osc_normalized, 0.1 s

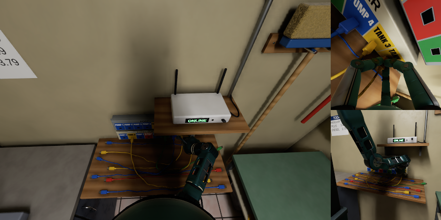R 583 -168 969, 81 -9 -57, 18 -90 40, 6, tips 0 -15 151, 3 2 150, -14 8 150. Base. Camera 104 -2 1733, 69 -2 -73, -3 -100 0

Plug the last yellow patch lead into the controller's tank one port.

[-0.020, -0.002, 0.001, 0.000, 0.000, 0.000, 1.00, 0.003, -0.044, 0.025, 0.006, 0.006, 0.003, -0.044, 0.053, 0.034, 0.000, 0.000, 0.000]
